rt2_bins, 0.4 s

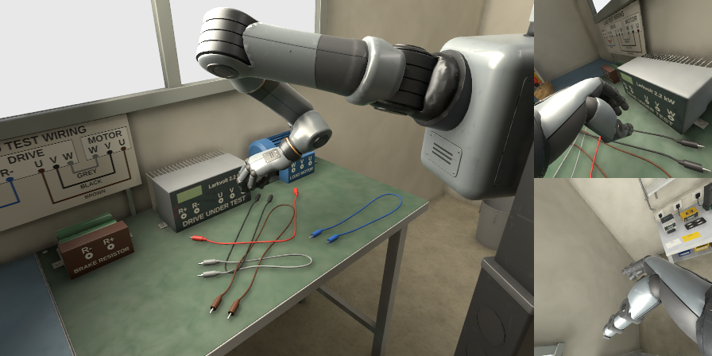R 450 -306 566, 76 52 -39, 42 -85 -32, 96, tips 17 -13 122, 29 106 123, 6 107 125, -18 107 121. L 360 452 117, 31 23 -92, 25 -95 -16, 26, tips 16 -26 123, 25 -69 125, 6 -68 125, -13 -40 67. Base. Camera -474 517 566, 88 -11 -46, -14 -99 -3

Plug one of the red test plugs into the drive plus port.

0 128 128 128 128 128 128 0 128 128 128 128 128 128 128 128 128 128 128 128 145 111 130 124 134 118 185 128 128 128 128 128 128 128 128 128 128 128 128 128 128 128
